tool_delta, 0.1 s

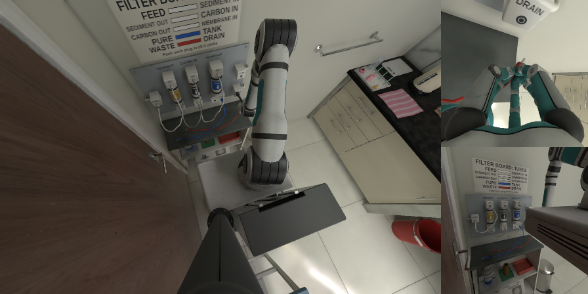R 164 870 650, 3 74 67, 93 22 -29, 7, tips 0 -10 146, 10 -3 146, 6 8 145, -7 12 146, -12 -6 147. Base. Camera 1013, 0 93 36, 100 0 0

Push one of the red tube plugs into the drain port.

R510494487512498487493t500504498i494502497m498496498r504493496l507505495 B500500500
